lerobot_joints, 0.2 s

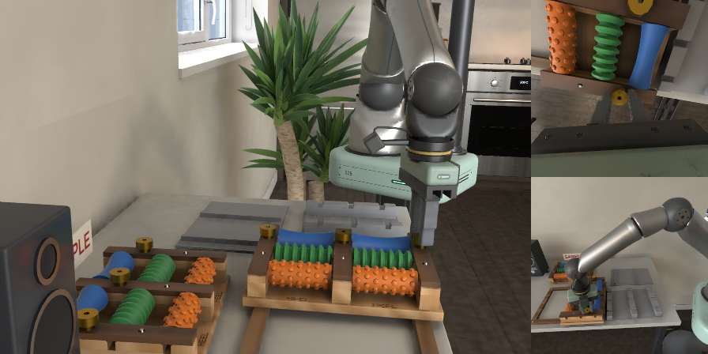R joints -28 48 8 74 -7 58 -98, 570 347 92, 0 0 -100, -70 -71 0, 26. Torso joints 477. Base. Camera 1411 676 409, -77 -58 -26, -61 80 2
{"j1.pos": -28.3, "j2.pos": 48.4, "j3.pos": 8.3, "j4.pos": 73.9, "j5.pos": -7.4, "j6.pos": 58.4, "j7.pos": -97.8, "grip.pos": 24, "t1.pos": 477.4, "forward.pos": 0.0, "left.pos": 0.0, "turn_left.pos": 0.0}

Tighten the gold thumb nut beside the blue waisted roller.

{"j1.pos": -31.6, "j2.pos": 48.0, "j3.pos": 2.6, "j4.pos": 74.2, "j5.pos": -2.2, "j6.pos": 57.8, "j7.pos": -74.0, "grip.pos": 0, "t1.pos": 477.4, "forward.pos": 0.0, "left.pos": 0.1, "turn_left.pos": 0.0}
